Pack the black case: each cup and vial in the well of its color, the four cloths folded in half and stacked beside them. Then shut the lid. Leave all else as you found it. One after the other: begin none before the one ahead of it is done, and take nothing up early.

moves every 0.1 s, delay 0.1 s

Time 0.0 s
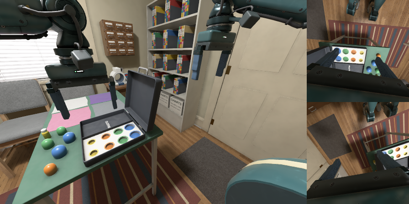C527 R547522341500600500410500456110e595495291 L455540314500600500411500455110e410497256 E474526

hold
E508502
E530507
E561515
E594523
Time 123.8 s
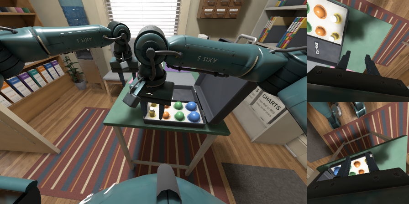C541 R495568311502600508401500516044e569525303 L471567361500599511400500499044e413517308 E506540

R473500506501482500500 L520501501499497500500
R476500506501486500500 L518501501500497500500
R482500505501490501500 L515500501500497500500
R491500502 L512500501
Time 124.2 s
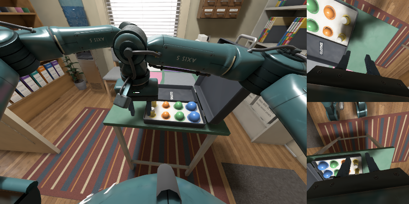C541 R486568314500599510400501494044e560525304 L479568361499599511400500494044e420516310 E506540

R497500500500498500500 L509500500500499500500
hold
L501500500
hold
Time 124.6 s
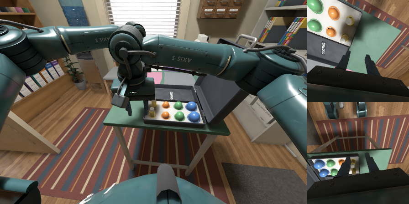C541 R485568314500599510400501492044e559525304 L482568361499599511400500493044e422516311 E506540

hold
hold
hold
L500500501
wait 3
B500501500
B500504498
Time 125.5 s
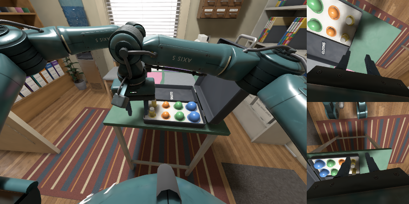C541 R485568314500599510400501493044e559525304 L481568361499599511400500493044e422516311 E506540

B500508496
B499512495
B499516493
B499521491
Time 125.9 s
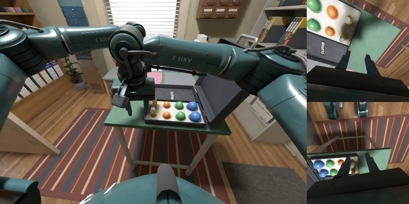C541 R485568314500599510400500493044e559525304 L481568361499599511400500493044e421516311 E506540

B499524490
B498527489
B498530487
B498533486
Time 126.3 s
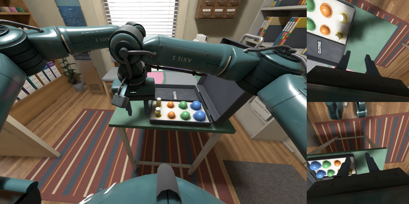C541 R485568314500599510400500493044e558525304 L481568361499599511400500493044e421516311 E506540

B498535485
B498536485
B498537484
B497538484
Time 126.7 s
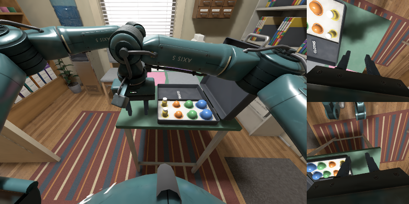C541 R485568314500599510400500493044e558525304 L482568361499599511400500493044e421516311 E506540

B497539483
L500500500 B498539483
B498538484
B498536485
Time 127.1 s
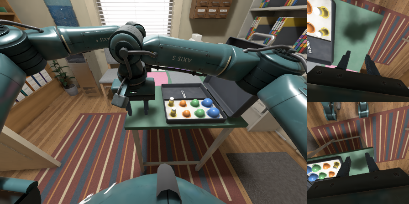C541 R485568314500599510400501493044e558525304 L482568361499599511400500493044e421516311 E506540

B498534485
B498532486
B498530487
B498528488
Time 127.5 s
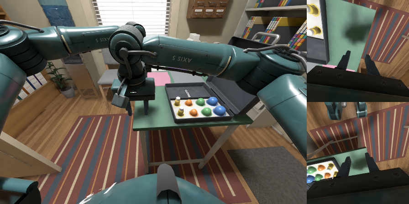C541 R485568314500599510400501493044e558525304 L482568361499599511400500493044e421516311 E506540

B498524490
B499520492
B499516493
B499513494
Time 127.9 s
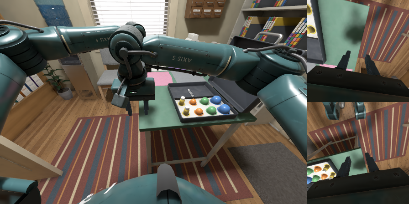C541 R485568314500599510400501493044e559525304 L482568361499599511400500493044e422516311 E506540

B499508496
B500504498
B500502498
B500504495
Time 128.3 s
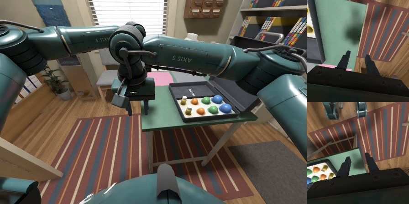C541 R485568314500599510400501493044e559525304 L482568361499599511400500493044e422516311 E506540

B499508490
B499513485
B499518480
B499521476
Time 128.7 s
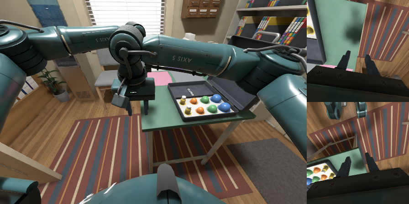C541 R485568314500599510400500493044e559525304 L482568361499599511400500493044e422516312 E506540

B498525471
B498528468
B498530464
B498532461
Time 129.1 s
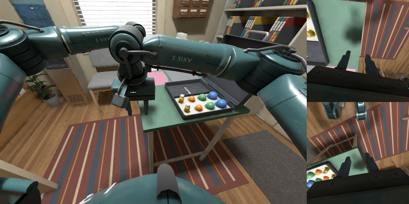C541 R485568314500599510400500493044e559525303 L482568361499599511400500493044e422516312 E506540

B498535459
B498537457
B498538456
B498538455
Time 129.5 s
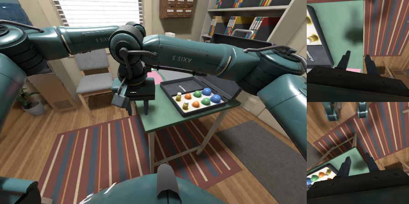C541 R485568314500599510400501493044e559525303 L482568361499599511400500493044e422516312 E506540

B499538454
B499539454
B498538455
B498537456
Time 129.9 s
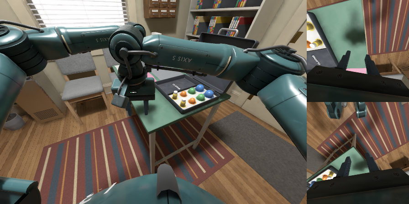C541 R485568314500599510400500493044e559525303 L482568361499599511400500493044e422516312 E506540

B498535458
B498534460
B498531463
B498528467
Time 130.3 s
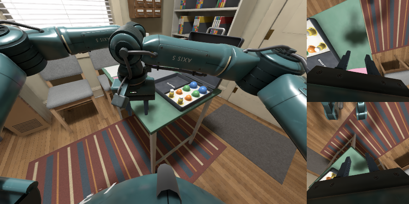C541 R485568314500599510400500493044e559525303 L482568361499599511400500493044e422516312 E506540

B499525470
B499522474
B499519478
B498515483
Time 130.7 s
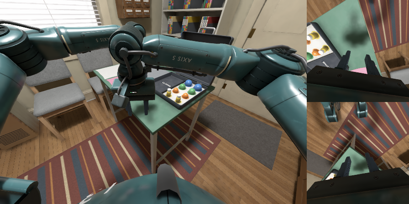C541 R485568314500599510400501493044e559525303 L482568361499599511400500493044e422516311 E506540

B499511487
B499506492
hold
B500502497
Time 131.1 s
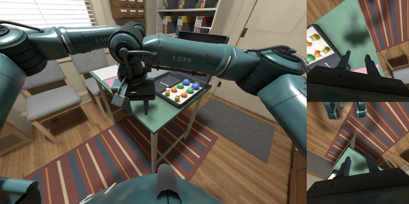C541 R485568314500599510400501493044e560525304 L482568361499599511400500493044e422516311 E506540

B500506493
B500511488
B500515483
B501518478
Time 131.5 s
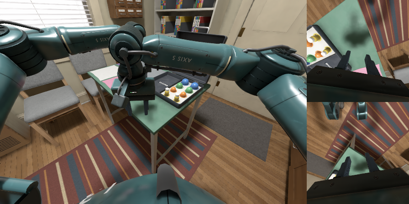C541 R485568314500599510400500493044e559525304 L482568361499599511400500493044e422516312 E506540

B501522473
B500525469
B500528466
B501531463
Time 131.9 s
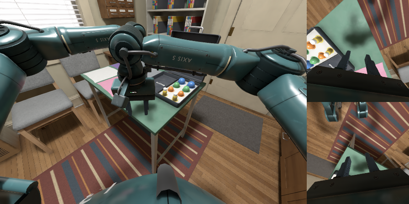C541 R485568314500599510400500493044e559525303 L482568361499599511400500493044e422516312 E506540

B501533459
B501535457
B501536455
B501538454
